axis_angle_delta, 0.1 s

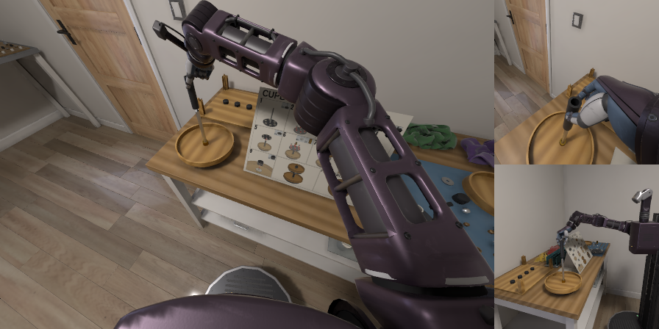R 600 223 289, -1 48 -88, 100 3 0, 8, tips 14 26 104, 14 55 105, 6 38 53, -9 36 47, -18 35 43. Base. Head 6 52. Camera 127 7 522, 62 6 -79, 10 -100 0

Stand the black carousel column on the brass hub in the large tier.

position: -0.1 -0.1 -2.1; rotation: 0.23 -0.80 0.56 0.1; gripper: 0.0; thumb: 0.1 1.5 -0.5; index: 0.1 -1.5 -0.5; middle: 0.0 0.0 0.0; ring: 0.0 -0.1 0.0; little: 0.0 0.0 0.0
base: 0.0 0.0 0.0
